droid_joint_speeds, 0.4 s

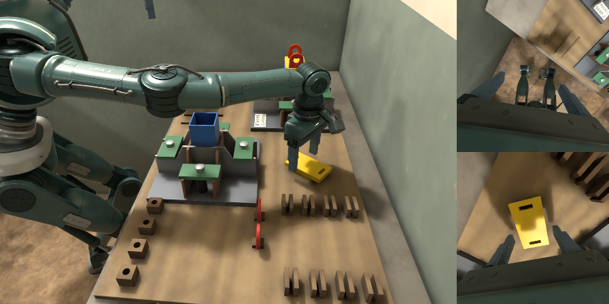R joints 80 36 -77 30 -100 87 -119, 608 -445 51, 1 0 -100, -92 -40 -1, 78. L joints 119 28 -84 101 -61 104 -108, 375 76 326, 0 0 -100, -11 -99 0, 110. Torso joints 322. Base. Camera 227 -968 549, 27 75 -60, 93 -37 -5

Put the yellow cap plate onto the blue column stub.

[-0.05, -0.03, 0.00, -0.05, 0.01, -0.06, -0.03, 0.71, 0.00, 0.00, 0.00, 0.00, 0.00, 0.00, 0.00, 0.00, 0.000, 0.000, 0.000, 0.000]
